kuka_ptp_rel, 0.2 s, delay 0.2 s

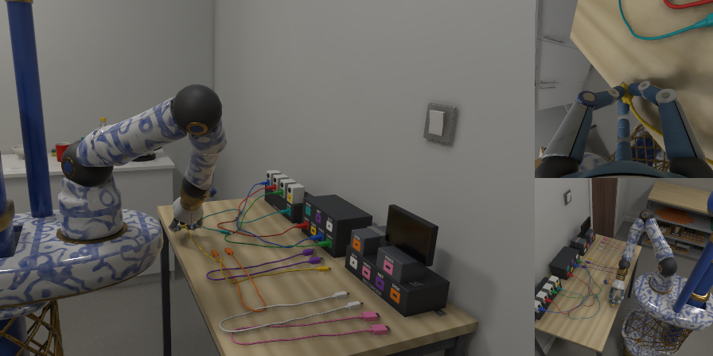R joints 54 60 57 145 -55 4 134, 318 180 39, 0 70 -72, -1 -72 -70, 10, tips 0 -7 146, 13 8 146, -14 8 146. Torso joints 513. Base. Camera 59 -1051 547, 38 88 -27, 92 -39 4

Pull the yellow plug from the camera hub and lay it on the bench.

PTP_REL {A1 -3.06, A2 0.79, A3 -1.70, A4 -0.65, A5 -0.08, A6 -1.75, A7 -0.32}
GRIP(0.0)
